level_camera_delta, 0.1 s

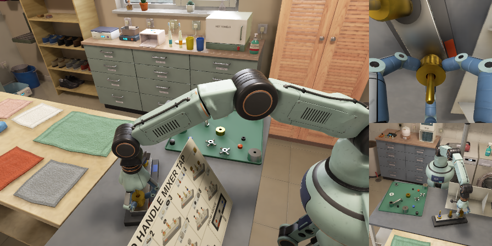R -184 667 504, -3 100 1, 66 3 -75, 37, tips 0 -25 132, 22 15 132, -24 14 132. Base. Camera 738, -3 59 81, 100 5 0

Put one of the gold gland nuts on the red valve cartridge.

R501502501500556500485t500515491i483489491m518488489 B500500500
